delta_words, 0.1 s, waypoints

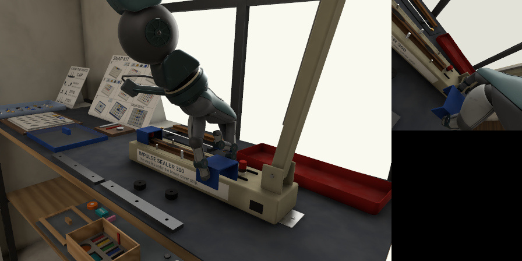R 43 190 433, 13 98 -15, 75 0 66, 30, tips 14 16 124, 18 77 126, 6 45 63. Base. Camera 310, 1 28 96, 100 -3 0

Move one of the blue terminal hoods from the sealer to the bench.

R right 15 down 52 near 14 ccw 1 close 15t503534491i501465489m500500500 B500500500
